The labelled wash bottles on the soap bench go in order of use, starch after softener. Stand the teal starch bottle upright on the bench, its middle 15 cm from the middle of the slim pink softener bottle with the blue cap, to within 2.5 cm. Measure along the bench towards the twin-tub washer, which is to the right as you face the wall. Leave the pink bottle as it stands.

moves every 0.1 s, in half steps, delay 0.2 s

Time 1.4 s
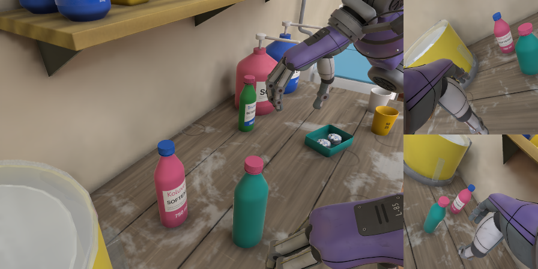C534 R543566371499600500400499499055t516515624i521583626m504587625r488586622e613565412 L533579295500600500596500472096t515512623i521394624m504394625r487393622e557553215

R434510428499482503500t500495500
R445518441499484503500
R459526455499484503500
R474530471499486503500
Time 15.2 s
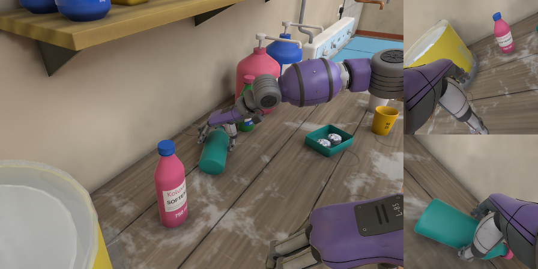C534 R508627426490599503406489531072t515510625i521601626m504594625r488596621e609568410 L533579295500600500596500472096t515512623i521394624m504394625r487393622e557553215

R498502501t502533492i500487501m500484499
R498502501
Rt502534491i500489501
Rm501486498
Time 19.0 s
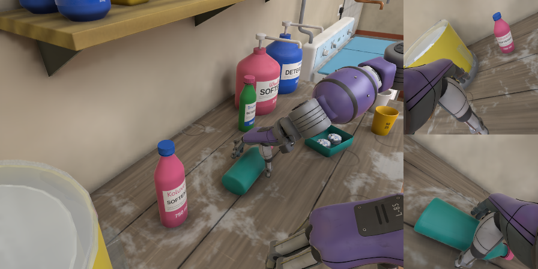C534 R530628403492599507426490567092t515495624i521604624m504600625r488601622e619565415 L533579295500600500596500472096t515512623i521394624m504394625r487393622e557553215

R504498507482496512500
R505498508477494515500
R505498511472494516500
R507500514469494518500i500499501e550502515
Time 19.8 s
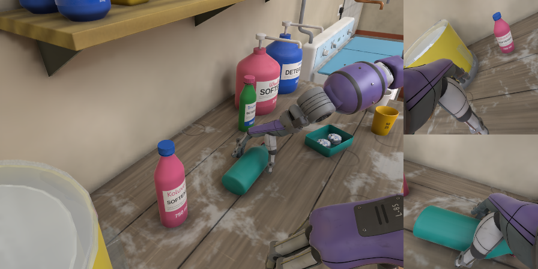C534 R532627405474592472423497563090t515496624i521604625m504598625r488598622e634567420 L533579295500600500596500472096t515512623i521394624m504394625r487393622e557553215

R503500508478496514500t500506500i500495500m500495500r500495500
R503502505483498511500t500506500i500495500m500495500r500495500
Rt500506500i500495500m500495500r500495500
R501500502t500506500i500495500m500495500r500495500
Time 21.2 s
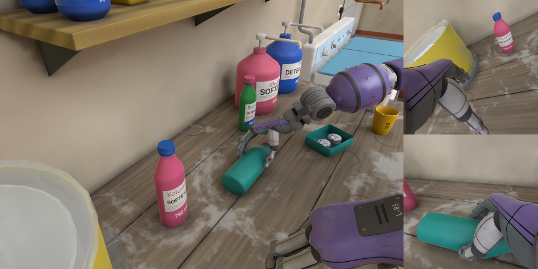C534 R533627407465581453420500560063t515511625i521588625m504591625r488591621e642570422 L533579295500600500596500472096t515512623i521394624m504394625r487393622e557553215

R498500501
R495494503503496498500
R491486504508494495500t501536491m501488499r501494500
R487476506512492492500
R484470508513490491500
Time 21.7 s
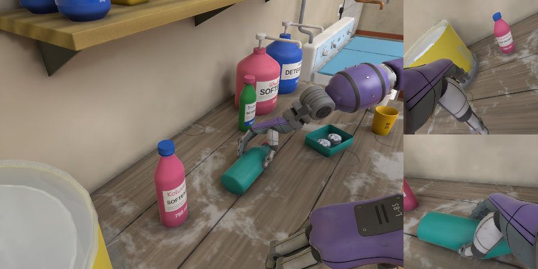C534 R532627407466582453420501559060t516513625i521587625m503589625r487589621e641569422 L533579295500600500596500472096t515512623i521394624m504394625r487393622e557553215

R483470506515488490500
R481464508518486491500
R478464507520486490500
R476464506520486490500
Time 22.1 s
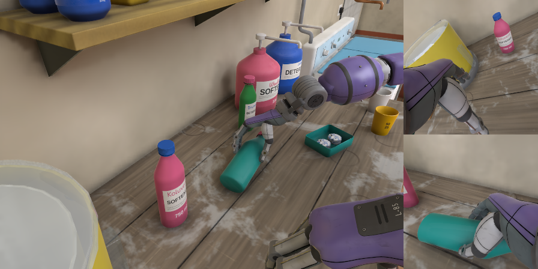C534 R529622409476588460415501553060t515513625i521586625m504589625r488589621e636567421 L533579295500600500596500472096t515512623i521394624m504394625r487393622e557553215

R476466504522484490500
R475466502525482491500
R473470499525484491500e456474483
R472472497527482490500e454472480
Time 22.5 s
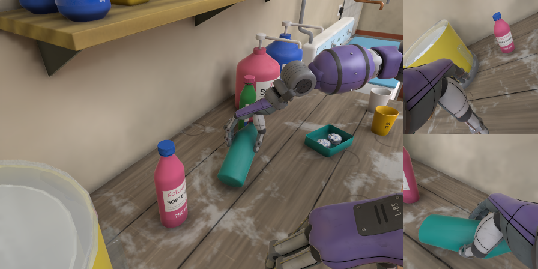C534 R525616411487595472410501543060t515513625i521586625m504589625r488589621e628563419 L533579295500600500596500472096t515512623i521394624m504394625r487393622e557553215

R471474495528482491500
R472476494528482491500
R472476490529480493500
R472476487530480495500
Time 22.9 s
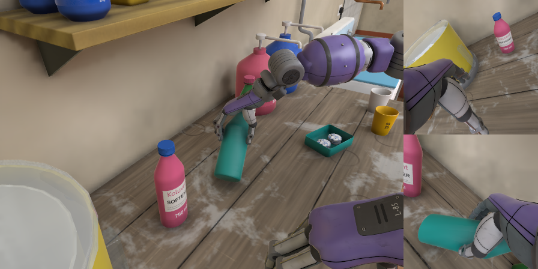C534 R519611411497600491405500531060t515513625i521586625m504589625r488589621e618558414 L533579295500600500596500472096t515512623i521394624m504394625r487393622e557553215

R474478486530480495500
R475480483531480496500
R478484481531480496500
R481484479531480499500
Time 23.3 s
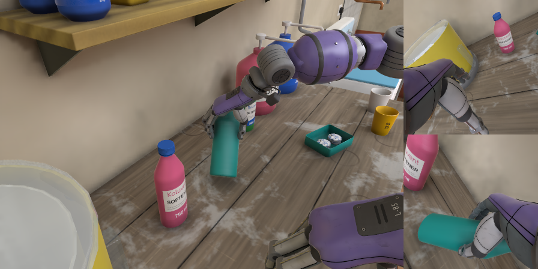C534 R513607409503599514401500516060t515513625i521586625m504589625r488589621e610555409 L533579295500600500596500472096t515512623i521394624m504394625r487393622e557553215

R483488478529482500500
R485490477529482500500
R486492475530480502500
R490492478530482502500
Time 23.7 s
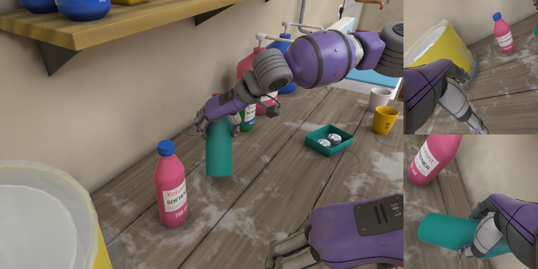C534 R508604406500593536400500501060t516512625i521586625m504589625r488589621e605552405 L533579295500600500596500472096t515512623i521394624m504394625r487393622e557553215

R493494478528482503500
R495496477525482502500
R496500479524484504500
R497500481523486506500e497492495
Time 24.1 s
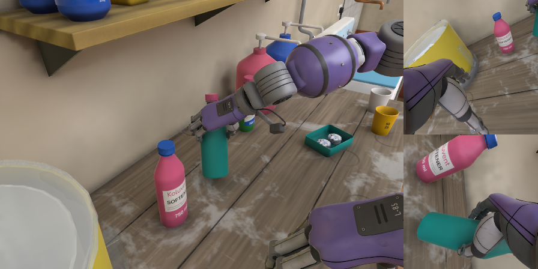C534 R505603402492583556401500486060t517512625i521586625m504589625r488588621e603551403 L533579295500600500596500472096t515512623i521394624m504394625r487393622e557553215

R500502481520486506500
R501500480520486506500t499537490i499478498r500495500
R501502483519488504500
R503502486518490505500
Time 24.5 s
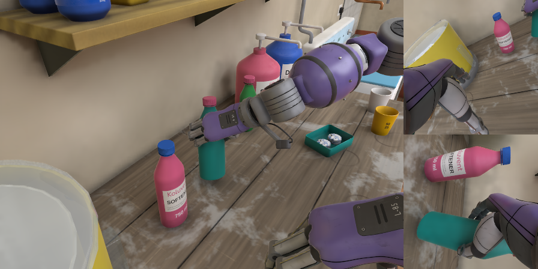C534 R504603398482571568403500475060t517512625i521586625m504589625r488588622e602550402 L533579295500600500596500472096t515512623i521394624m504394625r487393622e557553215

R502502489513490506500
R503500491510492505500
R503498493507496503500t498537490
hold
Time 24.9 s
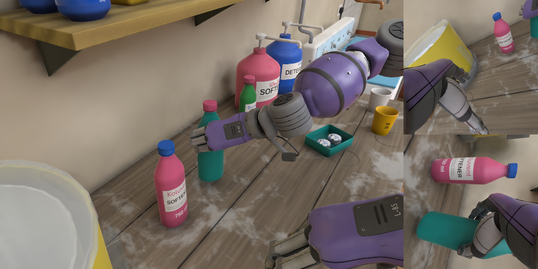C534 R504604396473561574406500467060t517512625i521586625m504589625r488588622e602551402 L533579295500600500596500472096t515512623i521394624m504394625r487393622e557553215

hold
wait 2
Rt497537490
R502496499
hold
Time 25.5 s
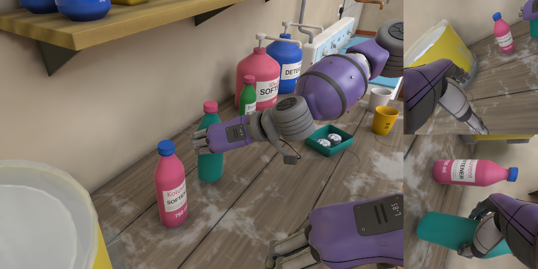C534 R504604395472559576406500465060t517512625i521586625m504589625r488588622e602551403 L533579295500600500596500472096t515512623i521394624m504394625r487393622e557553215

hold
R502500499
R502502499
R502506499
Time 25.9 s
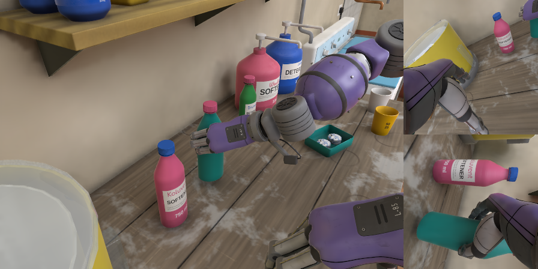C534 R504604395472559576406500465060t516512625i521586625m504589625r488589622e602551403 L533579295500600500596500472096t515512623i521394624m504394625r487393622e557553215

R502508499
R500508500
R500504500
R501502497
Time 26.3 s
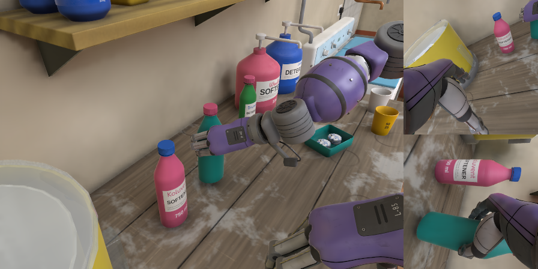C534 R504606395472559576406500465060t516512625i521586625m504589625r488589622e602552403 L533579295500600500596500472096t515512623i521394624m504394625r487393622e557553215

R501500497
R502500499
R502502499
R502502499
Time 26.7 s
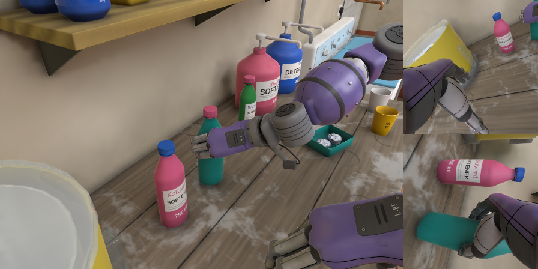C534 R504608395472559576406500465060t516512625i521586625m504589625r488589622e602553403 L533579295500600500596500472096t515512623i521394624m504394625r487393622e557553215

R502500499
R502500499
R501502497
R499502498
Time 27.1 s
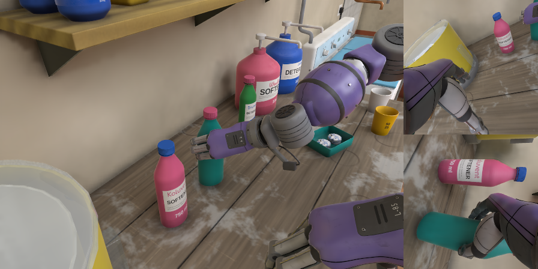C534 R504608395472559576406500465060t516512625i521586625m504589625r488589622e602553403 L533579295500600500596500472096t515512623i521394624m504394625r487393622e557553215

R500500500t497536490
R502500499
R502502499
hold
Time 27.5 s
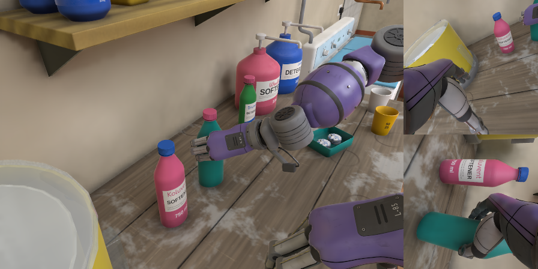C534 R504609395472559576406500465060t515512625i521586625m504589625r488589622e601554403 L533579295500600500596500472096t515512623i521394624m504394625r487393622e557553215

R500502500502500499500
hold
R502498499500500500500
hold
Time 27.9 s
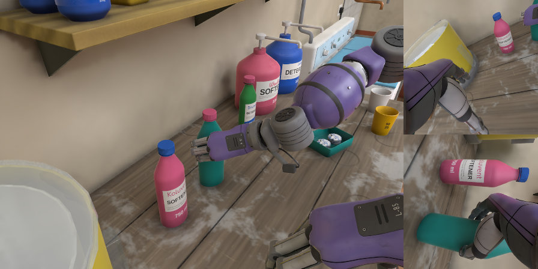C534 R504610395471559576406500465060t513512624i521586625m504589625r488589622e601554403 L533579295500600500596500472096t515512623i521394624m504394625r487393622e557553215

Rt501537490m501489499
hold
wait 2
R500500500t501529495i500484499m500492500r500496500
Rt500510499i500495500m500497500r500499500
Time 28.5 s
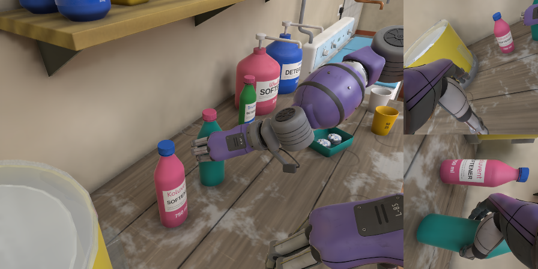C534 R504610395471559576406500465060t513512624i521585625m504589625r488589622e601554403 L533579295500600500596500472096t515512623i521394624m504394625r487393622e557553215

R500500500t500499500i500501500m500501500r500501500
Rt500499500i500501500r500501500
Rt499500500i500502500m500502500r500502500
Rt499500500i500503500m500503500r500503500
Rt500496499i500506500m500506500r500506500
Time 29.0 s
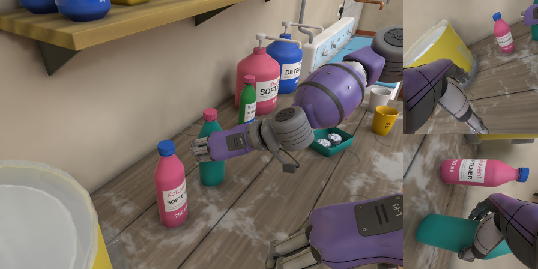C534 R504610395471559576406499465065t513508624i521587625m504590625r488590622e601554403 L533579295500600500596500472096t515512623i521394624m504394625r487393622e557553215

Rt501487499i500510500m500510500r500510500
Rt501482499i500510501m500513500r500513500
Rt501489500m500508500r500508500
Rt501498500m500502499r500502500
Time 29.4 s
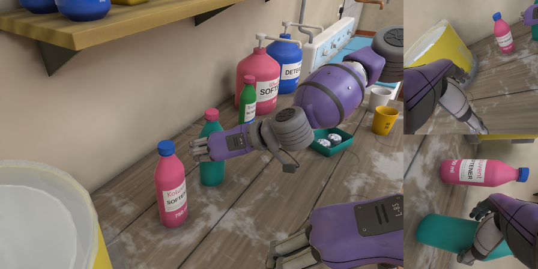C534 R504610395471559576406499465084t514499624i521596626m504599626r488600622e601554403 L533579295500600500596500472096t515512623i521394624m504394625r487393622e557553215

Rt501503501i500499500m500498500r500497500
Rm500496500r500496500
Rm500496500r500496500
Rt500501500
R503494493
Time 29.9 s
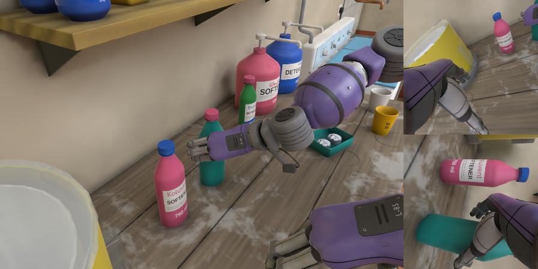C534 R504610395471559576406500465093t515493624i521599626m504602625r488602622e601554403 L533579295500600500596500472096t515512623i521394624m504394625r487393622e557553215

R506488484
R509478470
R516468459
R523462451
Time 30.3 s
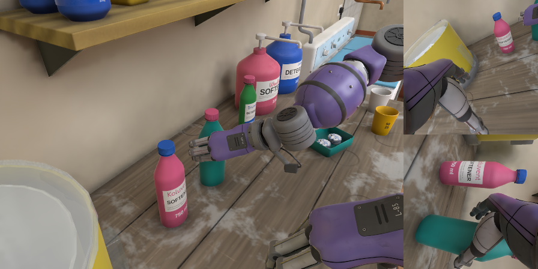C534 R505608393471559576406500465090t515494624i521599626m504600625r488600622e601553403 L533579295500600500596500472096t515512623i521394624m504394625r487393622e557553215

R530460451
R544462457
R557464463
R557468470
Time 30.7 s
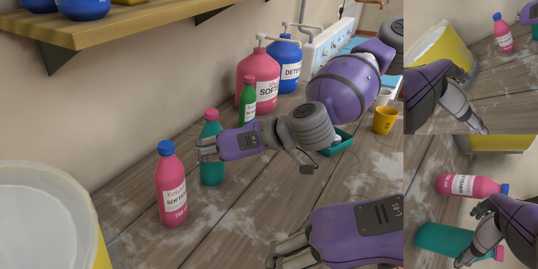C534 R510601384471558576406499465090t515494624i521599626m504600625r488600622e601548401 L533579295500600500596500472096t515512623i521394624m504394625r487393622e557553215

R552474473
R536482482
R521488489
R509496496
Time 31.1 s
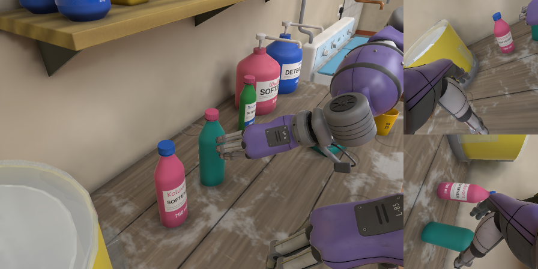C534 R522594376471558576406499465090t515494624i521599626m504600625r488600622e606544403 L533579295500600500596500472096t515512623i521394624m504394625r487393622e557553215

hold
hold
hold
hold
hold
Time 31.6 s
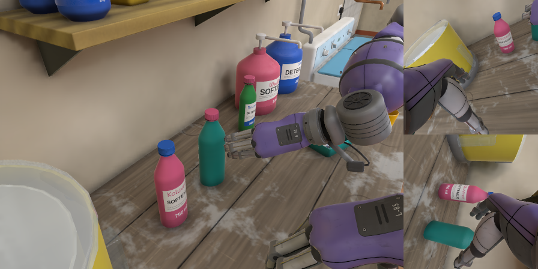C534 R525592375471559576406500465090t515494624i521599626m504600625r488600622e607543403 L533579295500600500596500472096t515512623i521394624m504394625r487393622e557553215

R499500498
hold
hold
hold
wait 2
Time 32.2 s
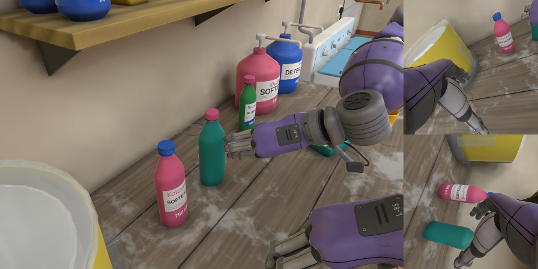C534 R524592375471559576406500465090t515494624i521599626m504600625r488600622e606542403 L533579295500600500596500472096t515512623i521394624m504394625r487393622e557553215

hold
hold
hold
hold
